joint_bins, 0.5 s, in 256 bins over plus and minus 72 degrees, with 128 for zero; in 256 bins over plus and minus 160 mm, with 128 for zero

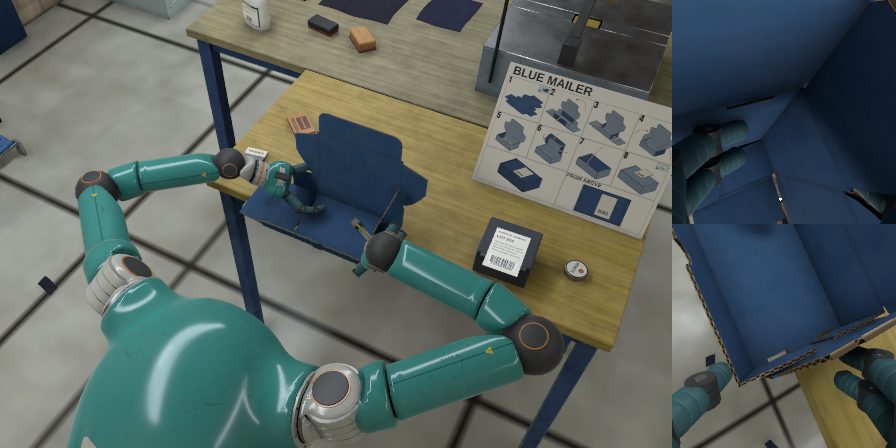R joints 126 81 -77 138 72 -64 108, 493 -95 880, 53 33 -78, 84 -32 43, 78, tips 0 -48 146, 12 47 146, -12 46 147. L joints 76 77 -42 110 -80 30 40, 605 117 842, 47 -77 -44, 85 26 45, 56, tips 0 38 145, 12 -34 146, -12 -37 146. Torso joints 296. Base. Camera -269 -467 1976, 55 34 -77, 52 -86 -1

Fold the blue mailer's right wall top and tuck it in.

111 137 130 104 174 167 59 155 128 128 128 128 128 128 128 128 128 128 128 128 128 128 128 128 135 128 130 128 128 126 127 128 128 128 128 128 128 128
